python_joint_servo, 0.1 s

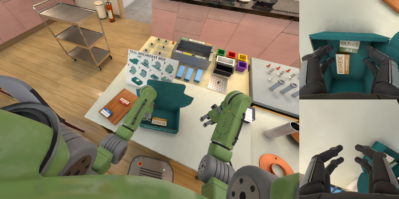R joints 17 -28 73 64 129 143 -12, 432 -280 940, 0 9 -100, -51 85 8, 30, tips 18 -23 147, 18 23 146, -18 23 146, -18 -23 146. L joints -15 -21 59 62 42 -122 -121, 446 97 860, 1 0 -100, 100 3 1, 79, tips 18 48 147, 18 -47 147, -18 -48 147, -18 48 147. Torso joints 783. Base. Camera 100 14 1616, 52 11 -85, 21 -98 0
right.servo_j([0.289, -0.485, 1.272, 1.109, 2.256, 2.488, -0.203])
right.gripper.move(0.030)
right.move_thumb(0.018, -0.023, 0.147)
right.move_index(0.018, 0.023, 0.146)
right.move_middle(-0.018, 0.023, 0.146)
right.move_ring(-0.018, -0.023, 0.146)
left.servo_j([-0.265, -0.373, 1.023, 1.076, 0.735, -2.127, -2.113])
left.gripper.move(0.079)
left.move_thumb(0.018, 0.048, 0.147)
left.move_index(0.018, -0.047, 0.147)
left.move_middle(-0.018, -0.048, 0.147)
left.move_ring(-0.018, 0.048, 0.147)
torso.move(0.783)
base.move(0.000, 0.000, 0.000)

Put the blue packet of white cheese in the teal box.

right.servo_j([0.288, -0.484, 1.271, 1.109, 2.255, 2.488, -0.202])
left.servo_j([-0.210, -0.410, 1.155, 1.041, 0.836, -2.288, -1.964])
left.gripper.move(0.095)
left.move_thumb(0.018, 0.056, 0.147)
left.move_index(0.018, -0.055, 0.147)
left.move_middle(-0.018, -0.056, 0.147)
left.move_ring(-0.018, 0.055, 0.147)
